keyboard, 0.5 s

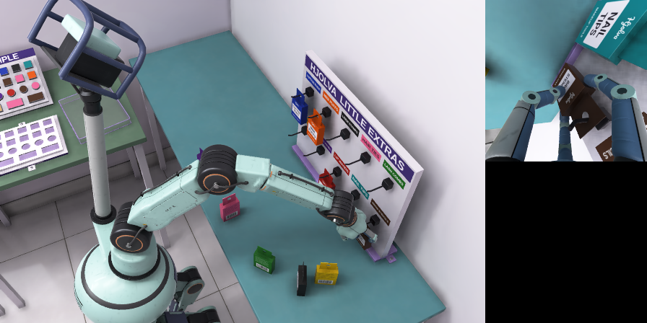R 339 1294 786, 40 89 20, 81 -45 38, 47, tips 0 -10 147, 38 18 147, -38 18 148. Base. Camera 2231, -2 76 64, 100 2 0

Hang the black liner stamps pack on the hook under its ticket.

> z20 index 12 7 1 middle -12 6 1
